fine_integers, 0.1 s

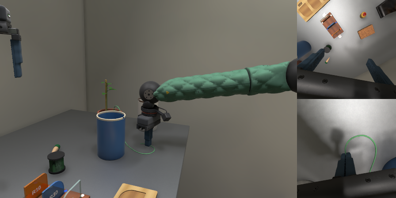R 893 -61 12, 0 0 -100, -55 83 0, 1. L 739 390 313, 0 0 -100, 0 100 0, 110. Camera 273 258 357, 87 -44 -23, -44 -90 5
89343,-6108,1248,9025,-30085,-4,76,73863,39001,31297,-3,-31393,11,11000

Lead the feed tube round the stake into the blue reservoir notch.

89379,-6071,2375,9025,-30084,-3,0,73877,39015,31284,-1,-31402,-1,11000
